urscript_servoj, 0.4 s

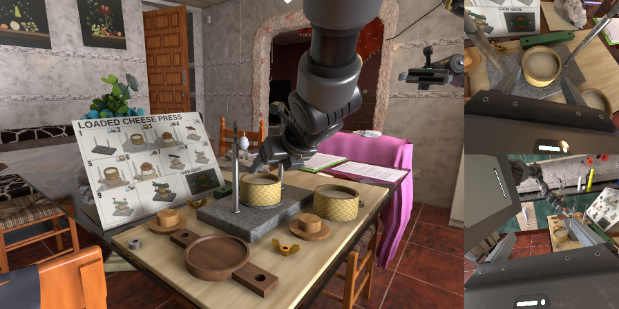R joints 42 43 -28 125 -58 39 -119, 359 -97 371, -35 93 -10, 93 36 10, 110. L joints 54 98 -108 132 16 -26 -107, 389 465 155, 77 -12 -62, -16 -99 0, 80. Torso joints 776. Base. Camera -129 855 337, 86 -46 -23, -48 -88 -1
servoj([0.7346, 0.7493, -0.4956, 2.1800, -1.0067, 0.6748, -2.0803]) # right
rq_move(0) # right
servoj([0.9373, 1.7046, -1.8834, 2.3079, 0.2870, -0.4561, -1.8748]) # left
rq_move(70) # left
set_torso([0.776])
set_base([0.000, 0.000, 0.0000])

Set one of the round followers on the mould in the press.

servoj([0.7387, 0.7447, -0.5009, 2.1725, -1.0104, 0.6725, -2.0841]) # right
servoj([0.9430, 1.9090, -1.9264, 2.3107, 0.2973, -0.2783, -1.8744]) # left
